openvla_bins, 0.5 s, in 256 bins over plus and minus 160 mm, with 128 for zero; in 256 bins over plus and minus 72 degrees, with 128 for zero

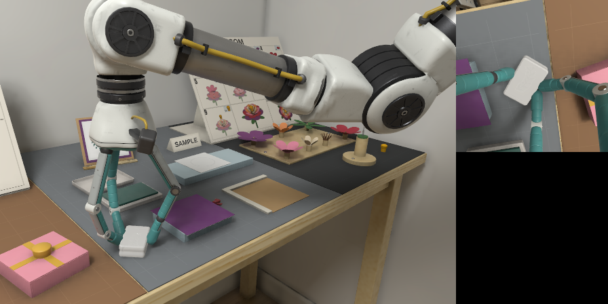R -145 123 564, -5 94 34, -100 -2 -7, 26, tips 0 -31 199, 6 12 195, -7 12 196. Base. Camera 329, 4 -94 -33

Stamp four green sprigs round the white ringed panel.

122 102 147 130 103 119 16 128 129 128 117 131 126 138 131 126 128 128 128
